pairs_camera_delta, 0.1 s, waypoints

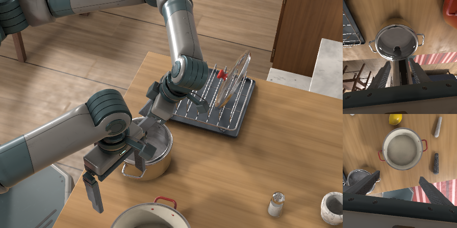R -116 161 1150, 0 63 77, -63 60 -49, 128. L -83 22 1379, -49 45 75, -25 75 -61, 60. Camera 1267, 0 -63 -78

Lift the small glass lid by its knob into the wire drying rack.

R: position x=+0 y=+0 z=+0 rotation rx=+0.1 ry=+0.0 rz=+0.0 | L: position x=+1 y=+9 z=+15
